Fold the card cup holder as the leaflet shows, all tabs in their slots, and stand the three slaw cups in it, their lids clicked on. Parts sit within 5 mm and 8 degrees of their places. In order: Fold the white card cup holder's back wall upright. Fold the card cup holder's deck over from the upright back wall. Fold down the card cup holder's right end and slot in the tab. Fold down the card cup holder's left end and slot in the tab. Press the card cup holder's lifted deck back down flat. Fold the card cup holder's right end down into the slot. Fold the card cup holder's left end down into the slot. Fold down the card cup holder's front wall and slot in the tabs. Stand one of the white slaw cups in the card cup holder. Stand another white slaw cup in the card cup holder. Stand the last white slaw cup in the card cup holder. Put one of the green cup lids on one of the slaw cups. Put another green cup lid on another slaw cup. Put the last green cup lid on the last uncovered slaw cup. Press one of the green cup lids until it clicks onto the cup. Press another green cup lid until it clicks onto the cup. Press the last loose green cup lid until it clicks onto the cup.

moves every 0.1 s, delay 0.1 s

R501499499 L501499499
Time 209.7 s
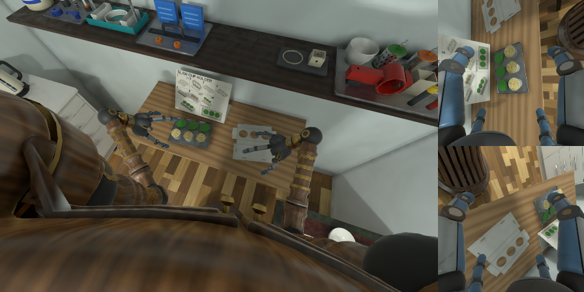C565 R557713338447584510492483598196t500390679i609500679m500609679r391500679e566676233 L417711374556579526533507406195t500610679i610500679m500390679r390500679e436675271

R501502499 L501501499
R500508499e500508501 L500507499e499508501
R500515498e500517501 L500515498e500517501
R501522498e500522501 L501521498e500522500
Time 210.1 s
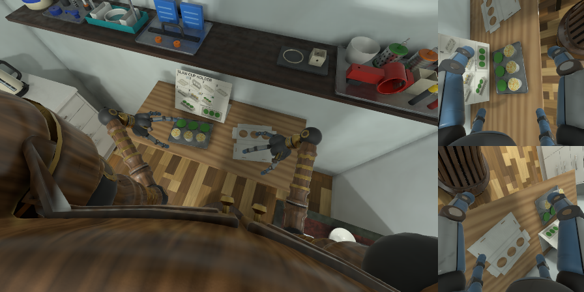C565 R557713338447584510492483598196t500390679i609500679m500609679r391500679e566676233 L417712374556579526533507406195t500610679i610500679m500390679r390500679e436675271

R501526499e500521501 L501525499e500521500
R500524499e499520501 L500523499e500520500
R500519499e499520501 L501519499e500520501
R501518499e500520501 L500518499e500520501
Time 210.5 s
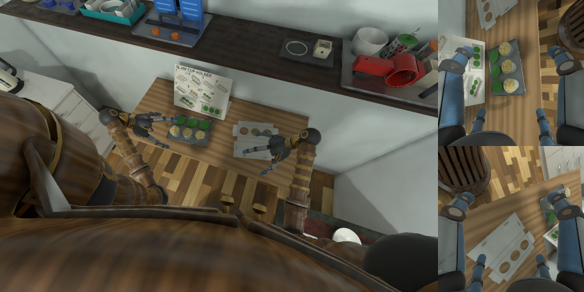C565 R557715339447584510492483598196t500390679i609500679m500609679r391500679e566676233 L417713374556579526533507406195t500610679i610500679m500390679r390500679e436675271

R500519498e500520501 L501518499e499520501
R501520498e500520501 L501519499e499520500
R501519499e500520502 L500519498e500520501
R500514499e499520503 L500514498e500520502
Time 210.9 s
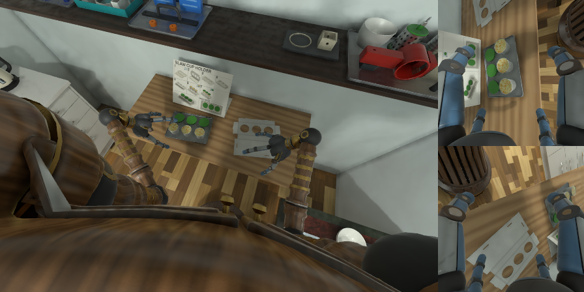C565 R557715339447584510492483598196t500390679i609500679m500609679r391500679e566676233 L417713374556579526533507406195t500610679i610500679m500390679r390500679e436675271

R500506499e499514503 L501506499e499514502
hold
hold
hold
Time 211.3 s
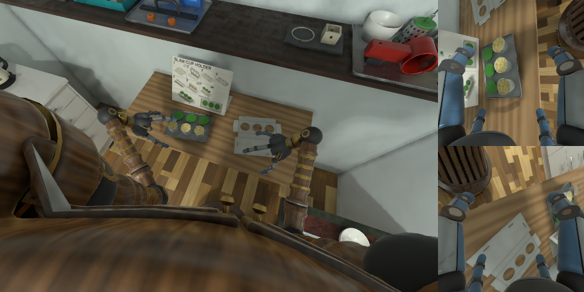C565 R557713338447584510492483598196t500390679i609500679m500609679r391500679e566676233 L417711374556579526533507406195t500610679i610500679m500390679r390500679e436675271

hold
R501500499
Ri505500498r495500498
Ri515500494r485500494
Ri526500487r474500487
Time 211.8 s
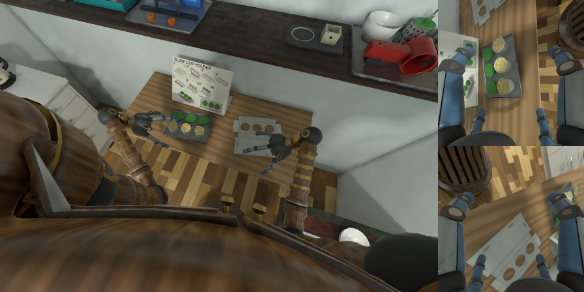C565 R557713339447584510492483598196t500390679i615500677m500609679r385500677e566676234 L417711374556579526533507406195t500610679i610500679m500390679r390500679e436675271

Ri529500482r471500482
Ri522500484r478500484
hold
hold
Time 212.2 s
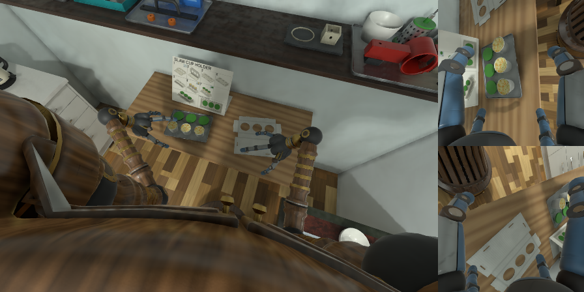C565 R557713339447584510492483598196t500390679i644500659m500609679r356500659e566676234 L417711374556579526533507406195t500610679i610500679m500390679r390500679e436675271

hold
R503502507498507499500t500502500m500499500 L516498502498499499500t500498500i498500500m500502500r502500500
R506504516496514498500t500507500m500493500 L532496506495499499500t500493500i493500500m500507500r507500500
R508505523494519497500t500512500m500488500 L545495508493498499500t500488500i488500500m500512500r512500500
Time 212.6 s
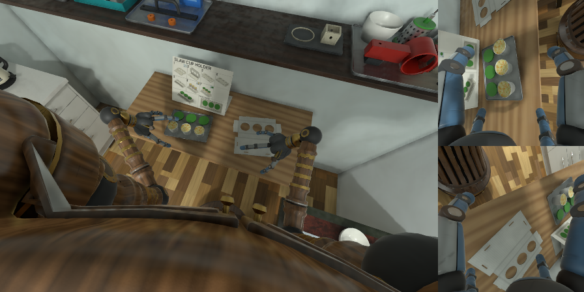C565 R558714342449585513502487599194t500393679i646500657m500607679r354500657e566676236 L424710375557579523534503406194t500607679i607500679m500393679r393500679e437675271

R509506528492523496500t500511500m500489500 L553494510492498498500t500489500i488500500m500512500r512500500
R510507530492524495500t500508500m500489500 L557495511491498497500t500492500i489500500m500511500r511500500
R510506530493525495500t500506500m500489500 L558495511491498497500t500495500i489500500m500511500r511500500
R509506530493525495500t500505500m500489500 L557494510491498497500t500495500i489500500m500511500r511500500
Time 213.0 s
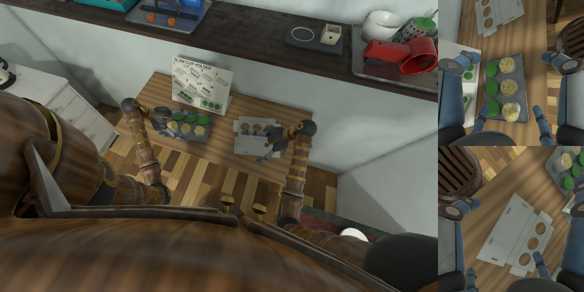C565 R562717356460590518537498593167t500406679i646500657m500592679r354500657e564675244 L448709380558580514537489408167t500594679i592500679m500408679r408500679e439675273

R509506529492525495500t500506500m500489500 L556493510491497497500t500494500i489500500m500511500r511500500
R509506530492525495500t500507500m500489500 L557494510491497497500t500493500i489500500m500511500r511500500
R509506530492525495500t500508500m500489500 L558494511492498497500t500492500i489500500m500512500r512500500
R509506531493524495500t500508500m500489500 L557494511492498497500t500491500i488500500m500512500r512500500
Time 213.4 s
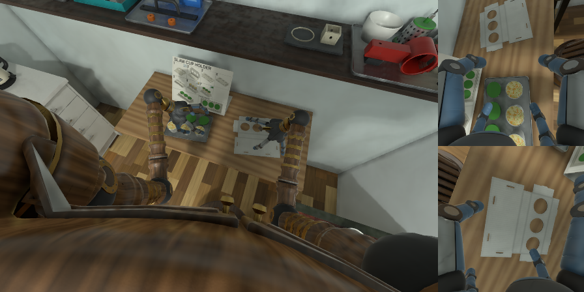C565 R567721370473595518569506572145t500414679i646500657m500579679r354500657e561672257 L473706385561579505540475412145t500586679i578500679m500422679r422500679e440673280

R509506531493524494500t500508500m500489500 L556494511491498497500t500491500i488500500m500512500r512500500
R509506530492525494500t500508500m500489500 L557494511491497497500t500491500i488500500m500512500r512500500
R509506531492525495500t500508500m500488500 L557494511492497497500t500491500i488500500m500512500r512500500e501492528
R510506531493525495500t500508500m500488500 L557494510492497496500t500491500i488500500m500512500r512500500
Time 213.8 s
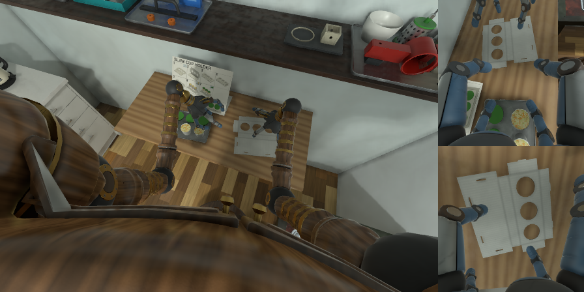C565 R571724383486598513591507540122t500424679i646500657m500565679r354500657e558667272 L499704389564577496542461418119t500575679i564500679m500436679r436500679e441671291

R510507531493524495500t500508500m500488500 L555494511492497496500t500489500i488500500m500512500r512500500
R509509530492524495500t500511500m500487500 L556494510492498497500t500488500i488500500m500512500r512500500
R509512529492523495500t500512500m500487499 L554494510492498497500t500488500i487500500m500513500r513500500
R507520524494519496500t500512500m500487494 L548495509493497497500t500488500i487500500m500513500r513500500
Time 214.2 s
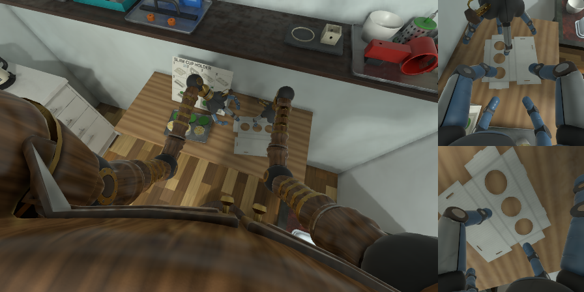C565 R575729397496600503600504504094t500437679i646500657m500550679r354500657e556656292 L523702394567573487543448426090t500561679i550500679m500450679r450500679e445665304

R506527517497514496500t500513500m500487489 L541495508494497497500t500487500i487500500m500513500r513500500
R503526507499508498500t500513500m500493493 L531495505496498498500t500487500i487500500m500513500r513500500
R501520500t500513495m500495493 L521496503497499498500t500487500i494500500m500506500r506500500
R500511497t500513489 L511497501t500487500i494500500m500506500r506500500
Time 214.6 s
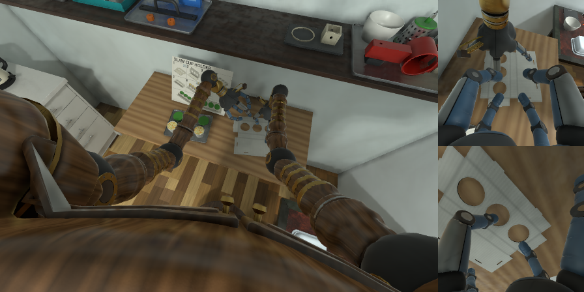C565 R576740401499600499599501490065t500453678i646500657m500538670r354500657e557649300 L537701396569570483543441432060t500544679i536500679m500465679r465500679e449661311

Rt500507496m500496497 Lt500487500
Rt500508500i497500503m500488494r503500503 Lt500495498i488500496m500512496r512500496
Rt500502497i501500500m500501500r499500500 Lt500498499i498500499m500502499r502500499
Rt500504496i499500501m500497499r501500501 Lt500498500r499500500
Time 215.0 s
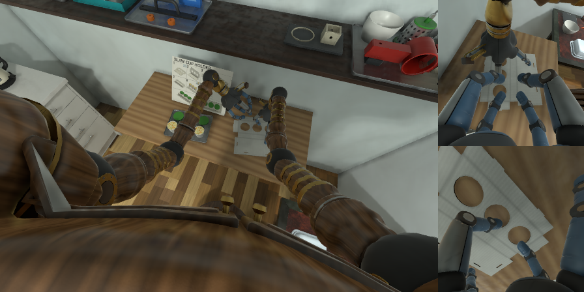C565 R576741402500600500599500490048t500464671i645500658m500532665r355500658e557650300 L538700397569570483543441432043t500534678i529500678m500472677r472500677e450661312

Rt500499495i501500499m500507503r499500499
R501499498 Li502500501
Rt500499498m500504501
hold
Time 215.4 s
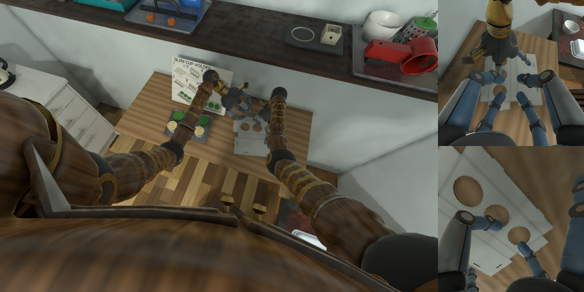C565 R577741401499600500599501490053t500463668i646500658m500536667r355500658e557650300 L538700397570570483543441432043t500532679i532500679m500469678r468500679e450661312

hold
R499511495t500505496m500495496 L500499498
R499522492 L500499497
R499523493
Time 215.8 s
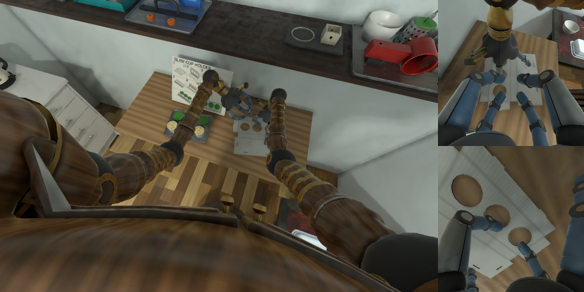C565 R576746400499600500599500490046t500467664i646500658m500533664r354500658e558650300 L538700397570570483543441432043t500532679i532500679m500469678r468500679e450661312

R500518497m500497499 L500499498
R500512499m500495500 L499499497
R500506499t500501500m500495500
Rt500502500m500495500 L500499497
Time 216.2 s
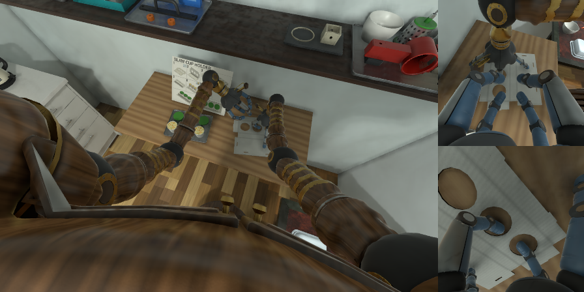C565 R576752400499600500599501490040t500469663i646500658m500528663r354500658e559649301 L538700396569570483543441432043t500532679i532500679m500469678r468500679e449662311

R500500498m500495500 L500499497
Rt500505500m500495500
Rt500505500m500495500 L500499498
Rt500505500m500495500 L500499497
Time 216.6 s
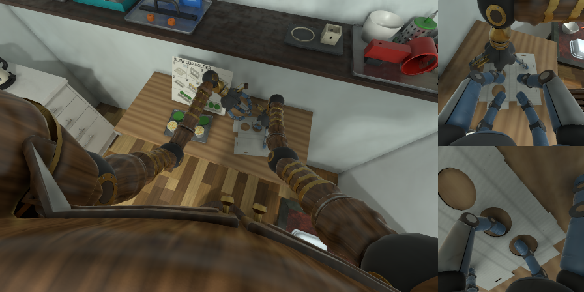C565 R576752400500600500599500490030t500474663i646500658m500523663r354500658e559649301 L538700396570570483543441432043t500532679i532500679m500469678r468500679e449662311

Rt500505500m500495500
Rt500505500m500495500
Rt500505500m500495500
Rt500505500m500495500
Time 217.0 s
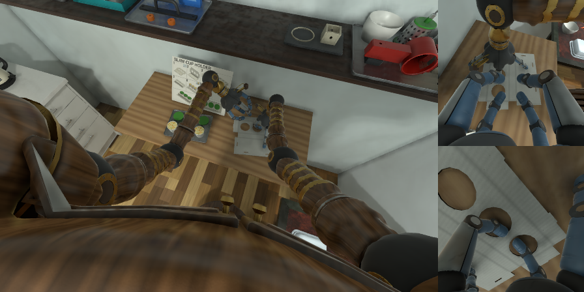C565 R576752400499600500599501490018t500480663i646500658m500517662r354500658e559649301 L538700395570570483543441432043t500532679i532500679m500469678r468500679e449662311

Rt500505500m500495500
R500499498t500505500m500496500
R500497498t500501499m500498498
R500494498t500505495i495500504m500492493r505500504
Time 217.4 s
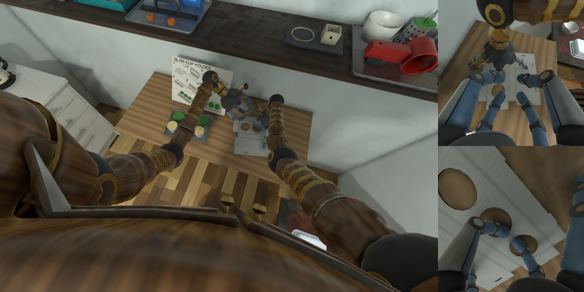C565 R576752400499600500599501490013t500483664i646500658m500515664r354500658e559649301 L538700395570570483543441432043t500532679i532500679m500469678r468500679e449662311

R500489498501500499500t500508492i492500506m500486488r508500506
R500485497503500499500t500509492i492500506m500485488r508500506
R499485494508500499500t500510492i492500506m500485489r508500506
R499484492513500499500i492500506r508500506e490526462
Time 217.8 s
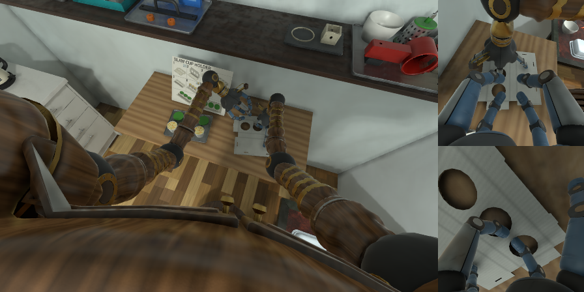C565 R576747399501600506599500490013t500482663i637500664m500515663r362500664e556655293 L538700395570570483543441432043t500532679i532500679m500469678r468500679e449662310

R499483489516500498500i492500505r508500505e491528453
R499482487519500498500t500510493i492500505r508500505
R499484485521500498500i492500505r508500505
R499485483522500498500i493500504r508500505 L500500499
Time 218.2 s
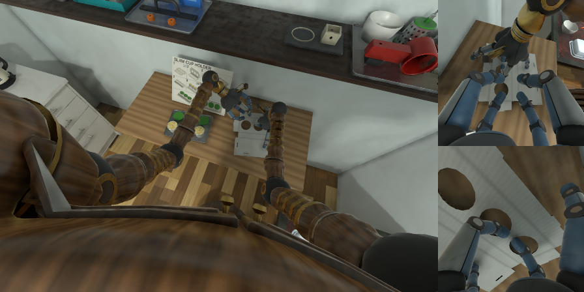C565 R576738395504595532599500490013t500482663i628500670m500515663r366500666e555668269 L538700395570570483543441432043t500532679i532500679m500469678r468500679e450662311

R499487481522500498500i492500504r508500505
R499490480521499498500i492500504r508500505
R498492481518499498500r506500504
R499495483515500499500i496500503r505500503
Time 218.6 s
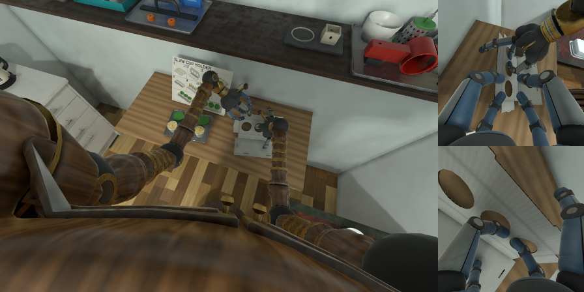C565 R575732388506584553600500490012t500483663i619500675m499514663r378499673e560674247 L538700396570570483543441432043t500532679i532500679m500469678r468500679e450662312

R499498487511500500500i497500502r505501503
Rr503500502
hold
hold
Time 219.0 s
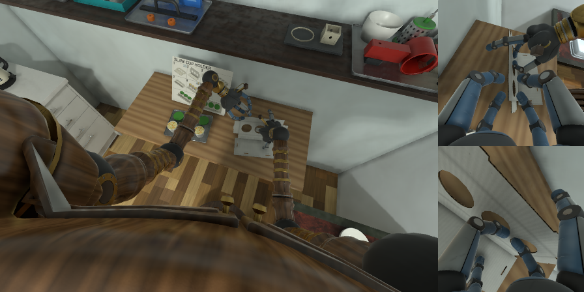C565 R575731385506581558600500490012t500483663i616500677m500514663r384500677e562675240 L538701396569570483543441432043t500532679i532500679m500469678r468500679e449662312

L500511501499500500500t500495500i495500500m500504501r504500500
L500523502497500501500
L500524501t500495500i495500500m500505500r505500500
L500517501t500495500i495500500m500506500r505500500
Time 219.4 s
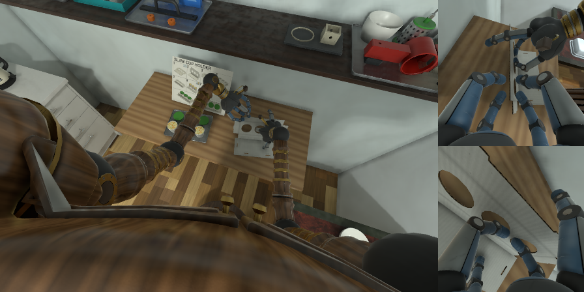C565 R575731385505581558600500490012t500483663i616500677m500514663r385500677e562675240 L538708397569570481543439434035t500527679i527500679m500472679r472500679e450661313

L500510499t500495500i495500500m500506500r505500500
L500505498t500495500i495500500m500505500r505500500
Lt500495500i494500500m500506500r505500500
L500500499t500495500i495500500m500506500r505500500
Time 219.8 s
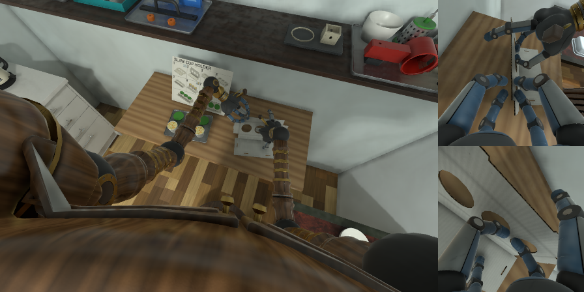C565 R575731385505581558600500490012t500483663i616500677m500514663r384500677e562675240 L538712397569570481543439434022t500521679i522500679m500479679r477500679e450661313

Lt500495500i494500500m500506500r505500500
Lt500495500i494500500m500507500r500500499
Lt500495499i494500499m500507499r499500499
Lt500494499i494500499m500507499
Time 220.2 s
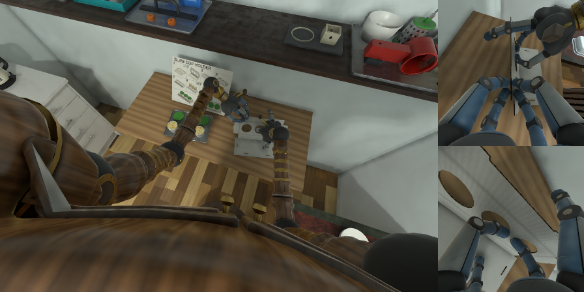C565 R575731385505581558600500490012t500483663i616500677m500514663r384500677e562675240 L538712397569570481544439434009t500515679i515500679m500486680r479500679e450661313

Rt500498503m500504500 Lt500500499i494500499m500507499
Rt500497504 Li499500500m500506500
Rt500496504m500508505 Lt500496498i495500497m500505497r504500498
R500502499m500508505 Lt500490496i488500493m500512492r511500495
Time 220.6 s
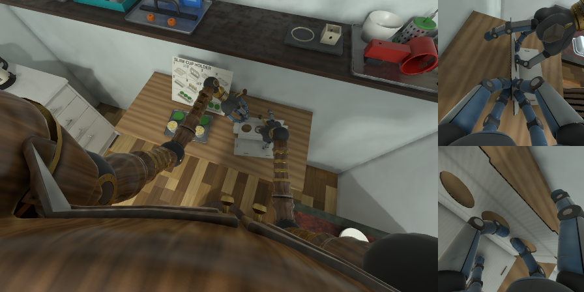C565 R575731385506580559600500490018t500480667i616500677m500518664r383500677e562675239 L538712397569570481544439433006t500515679i513500679m500489681r479500678e450661313

Rt500500501m500508504 Lt500487494i483500490m501516488r515500492
Rt500501499m500508504 Lm501517489
Rt500501499m500508504 Lt500491495m501518489r507499497
Rm500508504 Lr505498498
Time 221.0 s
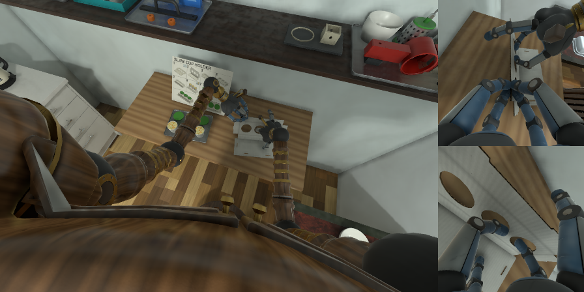C565 R575731385506580560600500490028t500480667i616500677m500528670r384500677e563675239 L538712397569570481543439433003t500511678i511499678m499489679r486501675e450661313

Rt500501500m500506502 Li485502491m502518489
hold
hold
R497498492512495499500 L499496491502500499500m503519488r505497497
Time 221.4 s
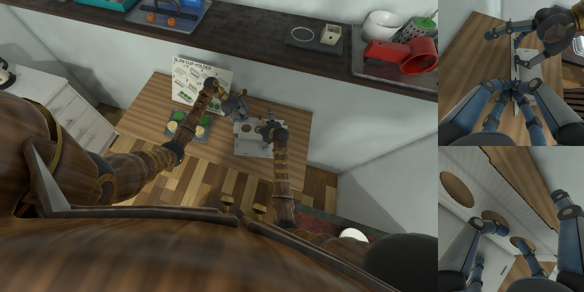C565 R575731385506580560600500490033t500481667i616500677m500534672r384500677e563675239 L538712397569570481543439433003t500511678i511499678m499489679r486501676e450661313

R494493484522491498500 L498493483504500499500
R496492478526494498500 L497492475505500500500t500491495i484502490m503520487r506497497
R499493479527498499500 L497493473506500500500t500489493i482502488m503522485r507497495
R500495480526499500500 L498496474508500499500t500487493i480502487m503524484r509497495
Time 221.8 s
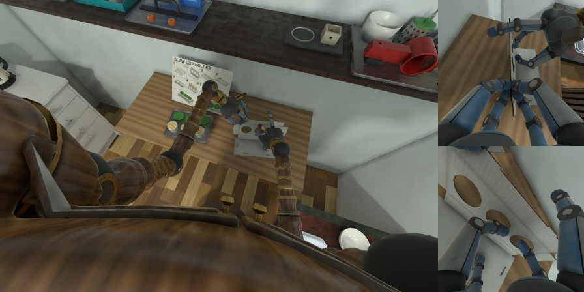C565 R573725379502559581600500498033t500481667i616500677m500534672r386499678e570675218 L537709388569571487543445429003t500511678i511499678m500489679r486501675e449667301

R500497480522499500500 L498497477510500498500t500487492i479502486m503525483r510497494
R498495475 L498499482511500498500
R495489469503500499500 L498502487511500499500t501487492
R492473471495503500500e497494475 L499503489511500499500
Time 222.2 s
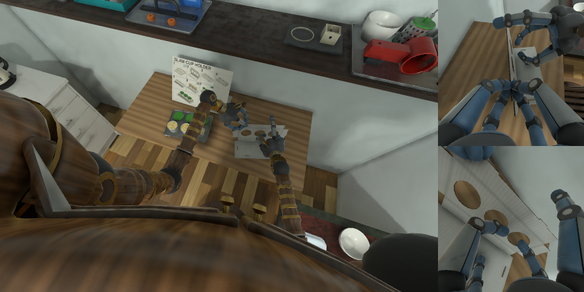C565 R572721368501545589600500499033t500481667i616500677m500534672r385500678e573672202 L536709381571571499542456421001t500511678i511499678m499490679r486502675e448672285

R490460478489506501500m500496501e494497489 L498504490510500499500m504525483r510495495
R492462487484505501500 L498505491508500499500
R494471494481504501500 L499504494507500499500t501488492r510493494
R495479498479503502500m500496501 L499507493507500499500
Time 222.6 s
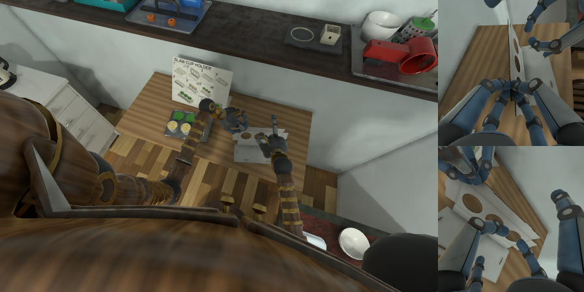C565 R569707361506563577600500491030t500481667i616500677m500531673r384500677e571672204 L536710379572569508542466416001t500511678i511499678m500490679r486502675e448674277

R496486502476502502500m500496501 L498509490508500499500t501488492i479503486m504524483r509493495
R497491505474501502500t500499501m500496501 L498511486509500500500t501488493r508492496
R497493507473500503500m500496500 L498513484510500500500
R497493509473500503500t500499501m500498501 L498513485511500499500
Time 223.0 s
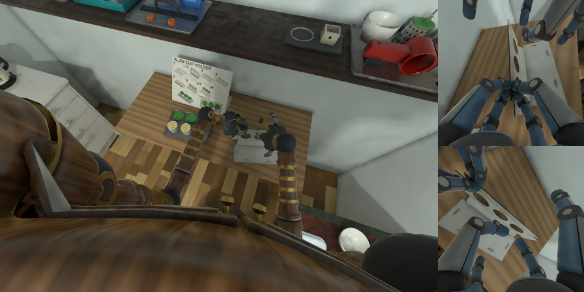C565 R568704362505586550600500490026t500481667i616500677m500526674r384500677e564676228 L535713374573566518541478412001t500511678i512499678m501490679r487502675e448676264

R492493519477500503500t500499501 L498512485511500499500
R486493532481500502500t500499502m500501502 L497511485511500499500t501488493i478503486m504524483r507492496
R482494542485500501500t500498503m500502502 L497513481513500499500t501488493r506492496
R479495551t500497504 L497518473519500498500t501488493
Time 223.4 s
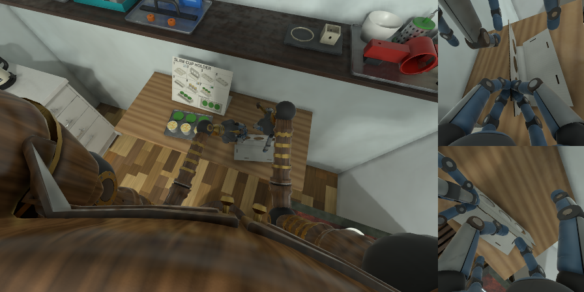C565 R563702373502597523600500490028t500479670i616500677m500527676r384500677e557671260 L535717368574561529541493409001t500511678i512500678m501490679r487501675e448675249

R476501553497500500500t500497505m500502502 L496522467521500498500t502488493e503491441
R472512548498500500500t500496505m500502502 L495524467517499498500t502488493r506492497e498491453
R472523540t500495505 L496521476511499499500t502488493
R475533527500500500500t500495504 L498513488t502488493
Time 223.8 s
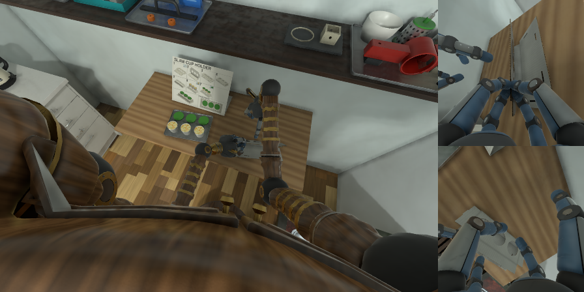C565 R551707395502598518600500490036t500474676i616500677m500529679r384500677e551663281 L534725356576550543541515410001t500511678i512500678m501490679r487500675e448672229

R480535515500500501500t500496503 L499505497502499500500t502488492r505493497
R485529508500500501500 Lt502487492i478502485
R491519503 Lt502487492
R496508500 Lt502487492m501525482
